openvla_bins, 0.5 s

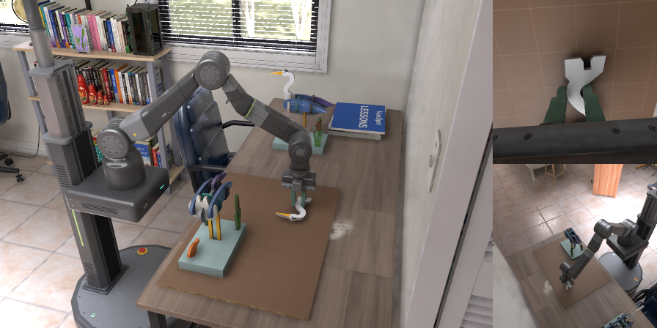R 181 136 1540, 3 85 52, 96 12 -25, 21. Base. Camera 952, -3 -85 -52

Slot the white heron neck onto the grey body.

98 93 76 101 115 72 0 128 128 128
